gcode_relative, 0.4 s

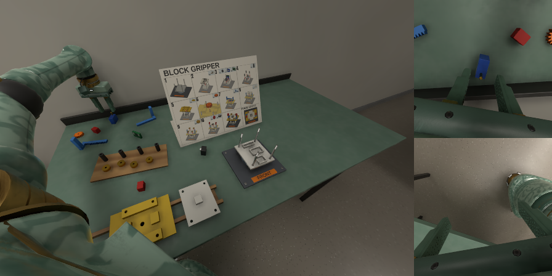R 387 -350 198, 1 0 -100, -100 5 -1, 110. L 441 711 76, 0 0 -100, -56 83 0, 40. Base. Head 29 46. Camera 185 38 445, 61 33 -72, 48 -88 0

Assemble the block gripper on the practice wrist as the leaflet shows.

T2 G91 G1 X0.8 Y-0.7 Z-40.6 A0.1 B-0.1 C-0.3 S39.9
